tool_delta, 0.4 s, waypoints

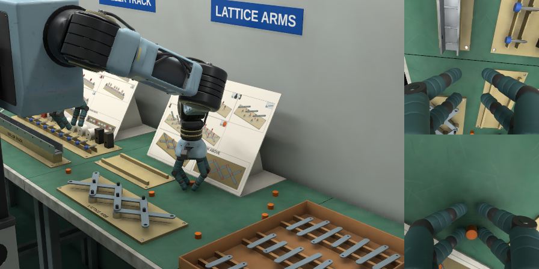R -27 646 1481, -1 100 -1, -98 -1 19, 10, tips 19 -13 131, 19 14 131, -19 15 131, -19 -15 131. L -393 531 1665, 11 99 -9, 68 0 73, 23, tips 19 20 131, 19 -20 131, -19 -20 132, -19 20 131. Base. Camera 662, 0 32 95, 100 -1 0

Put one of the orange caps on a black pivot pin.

R500500500500500500490t500508500i500492500m500501500r500501500 L500500500500500500499t500500500i500499500m500499500r500501500 B500500500
